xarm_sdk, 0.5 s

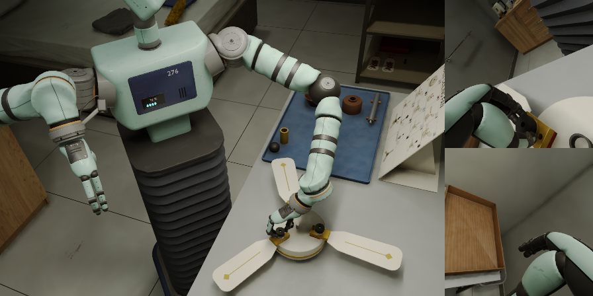R 471 -239 1336, 0 0 -100, 100 0 0, 81, tips 13 -10 103, 18 89 104, 3 90 105. L 436 186 903, 0 0 -100, 12 99 0, 21, tips 13 -23 104, 17 -57 105, 3 -56 105. Base. Camera 1104 -166 1938, -71 22 -67, 38 92 -10
right.set_servo_cartesian([470.8, -239.2, 1336.4, 179.9, 0.0, 90.0])
right.set_gripper_position(850)
right.move_thumb(12.6, -10.3, 103.3)
right.move_index(17.8, 89.0, 104.3)
right.move_middle(3.4, 89.6, 105.3)
left.set_servo_cartesian([436.3, 185.8, 902.9, 179.9, -0.1, 173.2])
left.set_gripper_position(224)
left.move_thumb(12.7, -22.8, 104.1)
left.move_index(17.2, -57.0, 105.5)
left.move_middle(3.1, -56.3, 104.8)
base.move(0.0, 0.0, 0.0)

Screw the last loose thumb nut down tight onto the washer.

right.set_servo_cartesian([471.5, -240.2, 1335.9, 179.9, 0.0, 90.0])
left.set_servo_cartesian([435.5, 184.7, 900.6, 179.9, -0.2, 112.9])
left.set_gripper_position(45)
left.move_thumb(14.6, -42.8, 97.0)
left.move_index(17.0, -39.4, 100.3)
left.move_middle(3.2, -49.8, 102.4)
